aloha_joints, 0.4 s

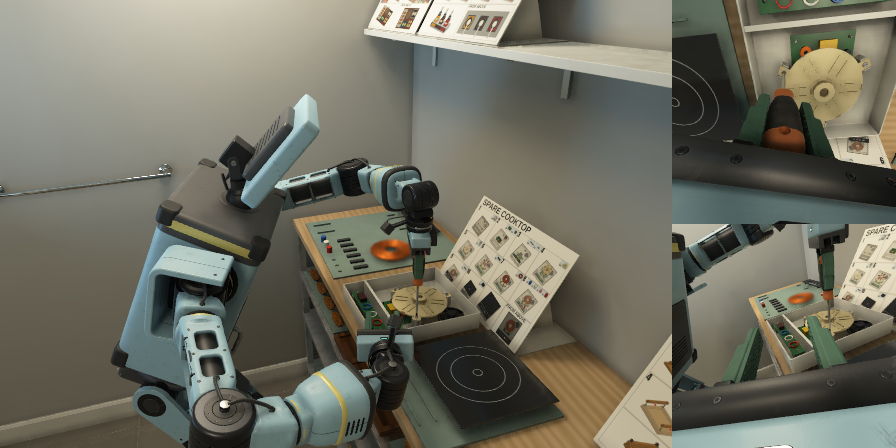R joints 101 74 -87 110 -2 53 -102, 442 -196 205, 1 100 -1, 100 -1 1, 50. L joints 128 13 -89 77 100 -96 -116, 544 35 189, -1 0 -100, 0 100 0, 33. Torso joints 411. Base. Camera 395 -1115 855, -5 91 -42, 100 3 -4
[2.228, 0.227, -1.553, 1.337, 1.753, -1.677, -2.022, 0.30, 1.764, 1.286, -1.522, 1.924, -0.030, 0.919, -1.777, 0.46, 0.411, 0.000, 0.000, 0.000]

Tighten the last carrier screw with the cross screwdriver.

[2.264, 0.222, -1.581, 1.327, 1.784, -1.662, -1.561, 0.00, 1.767, 1.286, -1.521, 1.925, -0.030, 0.919, -1.775, 0.46, 0.410, 0.000, 0.000, 0.000]
